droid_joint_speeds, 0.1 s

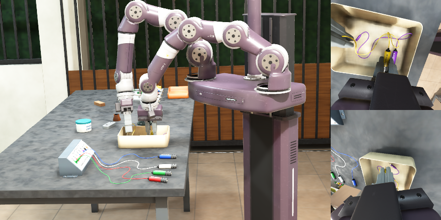R joints 43 35 26 111 56 22 -66, 327 -346 58, 15 29 -94, -50 -80 -33, 5. L joints -57 54 17 74 23 34 -96, 285 -247 48, -15 -16 -98, -72 69 0, 15. Torso joints 734. Base. Camera 1575 1439 644, -61 -76 -23, -77 64 -4

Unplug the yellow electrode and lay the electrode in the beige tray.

[0.01, 0.25, -0.09, -0.02, 0.28, -0.06, -0.31, 1.00, -0.01, -0.01, 0.10, 0.07, 0.10, -0.14, -0.11, 0.92, -0.019, 0.000, 0.000, 0.00]
